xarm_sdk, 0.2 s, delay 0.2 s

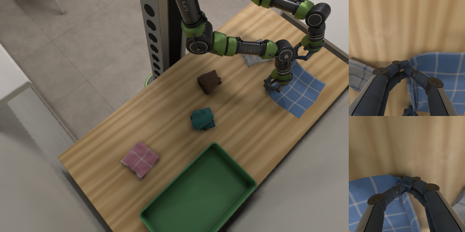R 523 17 804, -6 1 -100, -98 20 6, 0, tips 0 -8 145, 12 2 147, -12 3 148. L 537 223 844, -10 3 -99, 97 -21 -10, 0, tips 0 3 144, 12 -3 146, -12 -1 146. Base. Camera 454 -661 1750, -20 26 -94, 78 63 1
right.set_servo_cartesian([522.9, 16.7, 803.9, 176.6, -0.1, -101.5])
right.set_gripper_position(0)
right.move_thumb(0.0, -8.3, 145.1)
right.move_index(11.5, 1.7, 147.0)
right.move_middle(-11.5, 3.4, 147.5)
left.set_servo_cartesian([537.4, 223.2, 844.0, -174.0, -0.2, 77.7])
left.set_gripper_position(0)
left.move_thumb(0.0, 2.5, 143.7)
left.move_index(11.5, -3.3, 146.4)
left.move_middle(-11.5, -0.5, 145.5)
base.move(0.0, 0.0, 0.0)

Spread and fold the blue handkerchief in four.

right.set_servo_cartesian([520.0, 15.7, 828.9, 174.8, -0.1, -101.4])
right.set_gripper_position(4)
right.move_thumb(0.0, 16.6, 129.8)
right.move_index(11.5, -19.5, 134.6)
right.move_middle(-11.5, -20.0, 134.8)
left.set_servo_cartesian([536.8, 223.0, 844.2, -174.0, -0.4, 77.9])
left.set_gripper_position(2)
left.move_thumb(0.0, -18.9, 130.3)
left.move_index(11.5, 14.9, 136.3)
left.move_middle(-11.5, 15.8, 136.3)
base.move(-0.1, 0.1, 0.0)
